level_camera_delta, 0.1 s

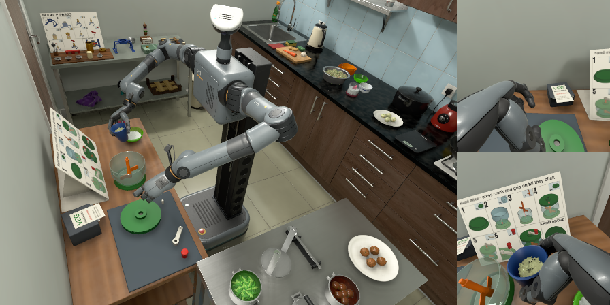R -434 936 1140, 26 68 -68, -96 23 -13, 53, tips 16 11 123, 27 81 124, 6 79 124, -14 42 56. L -209 865 712, -38 88 30, 62 0 78, 21, tips 17 -20 107, 26 -72 109, 6 -44 75, -13 -40 66. Base. Camera 1892, 8 66 75, 99 -12 0

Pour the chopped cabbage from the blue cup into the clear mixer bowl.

R535488475502490492485t501516498i499491499m500491498r500500500 L500500500500500500500t500499501i500500500m500500500r500500500 B500500500
